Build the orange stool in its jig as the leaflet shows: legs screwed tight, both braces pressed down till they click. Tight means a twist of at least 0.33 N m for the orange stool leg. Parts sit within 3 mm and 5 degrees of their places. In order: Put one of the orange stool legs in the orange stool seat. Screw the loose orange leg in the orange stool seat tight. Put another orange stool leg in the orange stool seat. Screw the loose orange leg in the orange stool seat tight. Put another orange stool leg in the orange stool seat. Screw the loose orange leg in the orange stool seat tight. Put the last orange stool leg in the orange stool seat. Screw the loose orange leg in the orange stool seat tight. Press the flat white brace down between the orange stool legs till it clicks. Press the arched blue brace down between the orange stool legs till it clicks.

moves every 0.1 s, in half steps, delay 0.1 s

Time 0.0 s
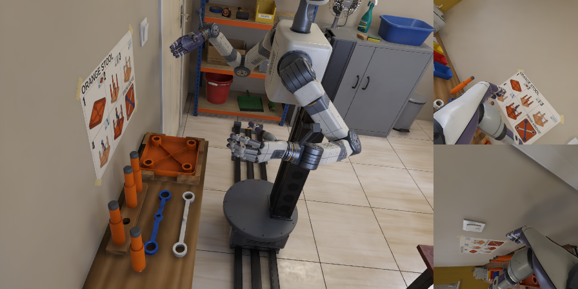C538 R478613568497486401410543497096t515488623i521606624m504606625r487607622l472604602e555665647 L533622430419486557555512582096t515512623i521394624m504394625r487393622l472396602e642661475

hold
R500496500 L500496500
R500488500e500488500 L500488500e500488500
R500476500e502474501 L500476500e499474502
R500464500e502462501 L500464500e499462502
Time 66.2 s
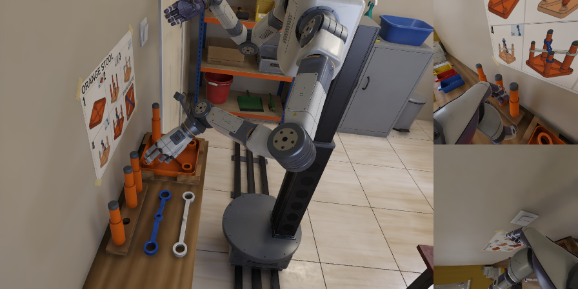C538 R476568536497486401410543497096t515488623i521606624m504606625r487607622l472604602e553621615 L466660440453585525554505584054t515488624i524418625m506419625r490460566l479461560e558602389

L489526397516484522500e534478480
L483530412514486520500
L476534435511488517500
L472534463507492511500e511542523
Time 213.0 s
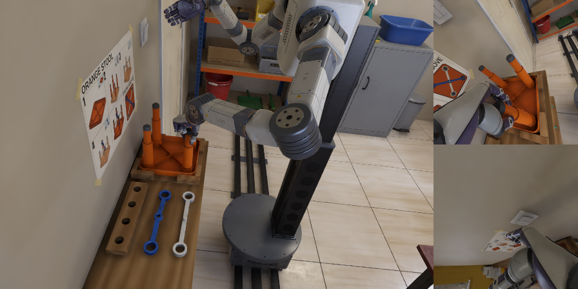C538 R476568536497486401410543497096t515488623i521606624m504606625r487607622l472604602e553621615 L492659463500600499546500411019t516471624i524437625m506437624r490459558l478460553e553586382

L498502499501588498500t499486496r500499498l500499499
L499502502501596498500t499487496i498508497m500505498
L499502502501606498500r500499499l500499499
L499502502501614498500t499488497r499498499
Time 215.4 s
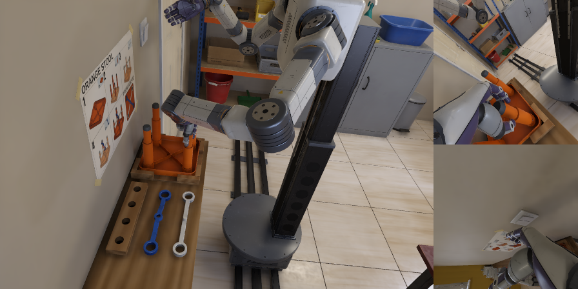C538 R476568536497486401410543497096t515488623i521606624m504606625r487607622l472604602e553621615 L492660463500600499478499402034t515478624i524428625m506429625r490459562l478461555e540588389

L501500498501410503500
L502500501501416503500e543492479
L501498503501422503500e546520490
L501500503500420500500e551546500
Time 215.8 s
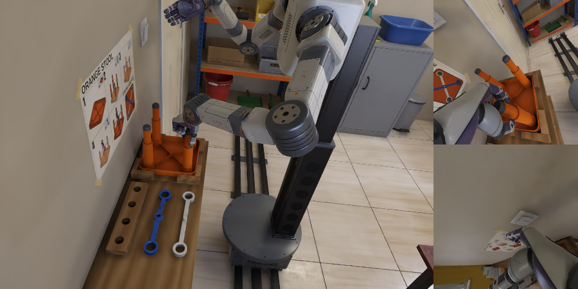C538 R476568536497486401410543497096t515488623i521606624m504606625r487607622l472604602e553621615 L492660463501600499542499409034t515478624i524428625m506429625r490460566l479461559e551584382

L502500501500418500500e553566512
L500500500499414502500
L498500499499402502500
L498498499497390501500
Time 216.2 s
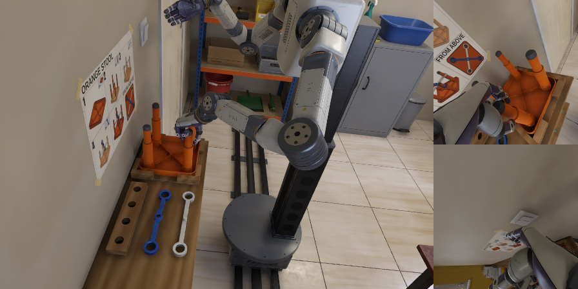C538 R476568536497486401410543497096t515488623i521606624m504606625r487607622l472604602e553621615 L492660463501600500589500454034t515478624i524428625m507429625r490460566l479461559e561596384

L498500499497382501500
L500500500497380501500
L502500501498382499500
L502500501498392499500
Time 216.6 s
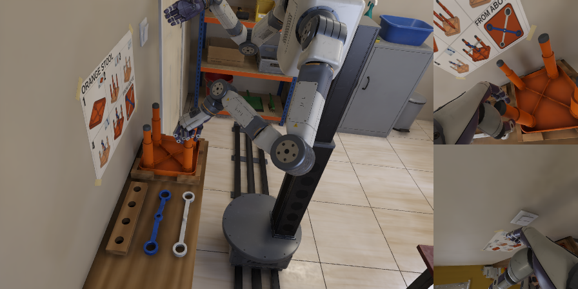C538 R476568536497486401410543497096t515488623i521606624m504606625r487607622l472604602e553621615 L492659463500600501597500524034t515478624i524428625m507429625r490460566l479461559e563617399

L501500503496432499500
L501502503497474497500
hold
L503500499
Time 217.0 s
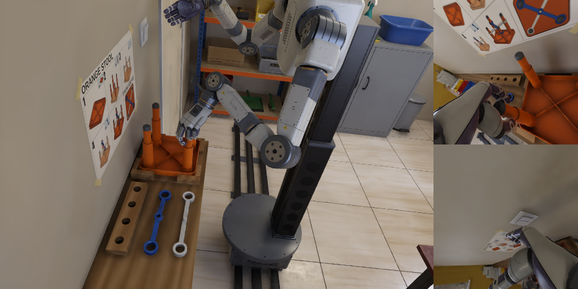C538 R476568536497486401410543497096t515488623i521606624m504606625r487607622l472604602e553621615 L492659463500600500573500569034t515478624i524428625m507429625r490460566l479461559e561629416

Li500501500
L499500502500502500500t500496500i500505500m500509500
hold
L500500500500502500500t500496500i500505500m500504500
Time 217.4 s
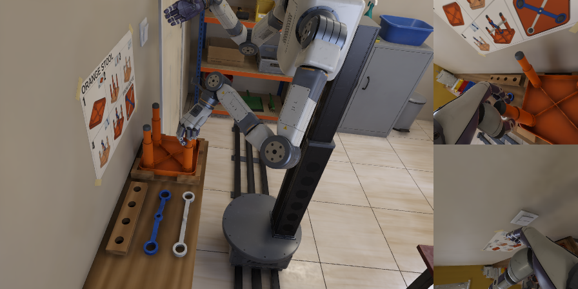C538 R476568536497486401410543497096t515488623i521606624m504606625r487607622l472604602e553621615 L492659463500600500573500568028t515476624i524431625m507433625r490460566l479461559e561629416

L501500498500502500500t500496500i500505500
L500500500500504500500
L500500500t500501500i499500500
L500500500500530500500t501489497i499505498m499506498r500500499l500500499e503476461
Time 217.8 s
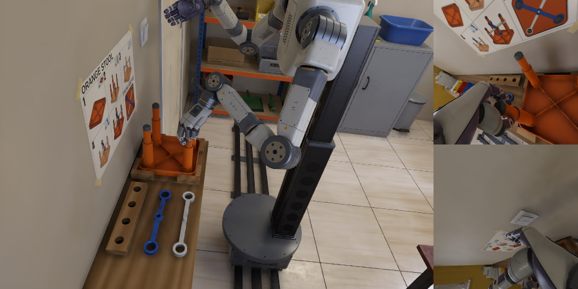C538 R476568536497486401410543497096t515488623i521606624m504606625r487607622l472604602e553621615 L492659463500600500574500567023t515473624i524435626m507434625r490460566l479461559e561629415

L498502499500574500500t502479493i498510496m499510496r500500497l500500497
L499502497500606500500t502475492i499512496m499512496
L501500498502614501500t502474490i499513496m500511495r500500497l501499497
L500500500503616499500t501474490r500500497l501499498e501384399
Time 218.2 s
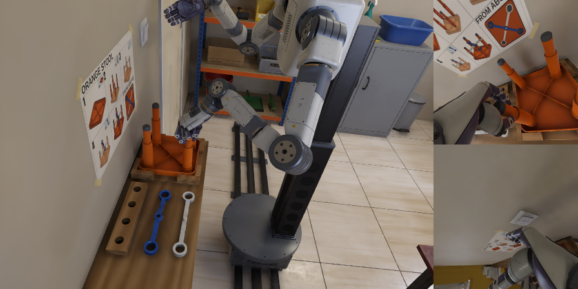C538 R476568536497486401410543497096t515488623i521606624m504606625r487607622l472604602e553621615 L492660463500600499598500518019t517470624i524436625m505437624r490460563l478461557e563619401

L499502502501616498500i498514496m500512496l501499498
L500502500503606499500t500477492i497513496m500511496r500499497l500500498
L500500500504592501500t500478492i497512496l500500498
L500502500502582501500t500480494i498510497m500509497r500499497l500500498e467440480
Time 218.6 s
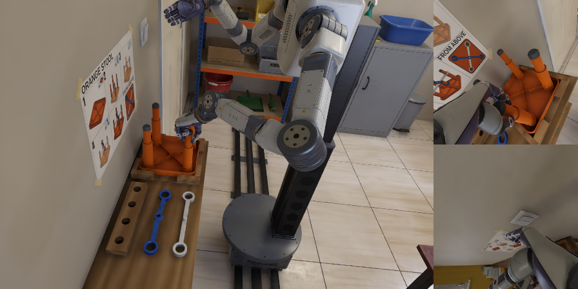C538 R476568536497486401410543497096t515488623i521606624m504606625r487607622l472604602e553621615 L492660463501600499583499444018t516470624i524437625m506437624r490459560l479460554e561597385

L500502500503578499500t500482494i499509497m500508497l500499498
L499502497501576498500t499483495r500499498l500499498
L498502499500578500500t499484495i499508498m500507497
L500502500500586500500t499485496r500499499
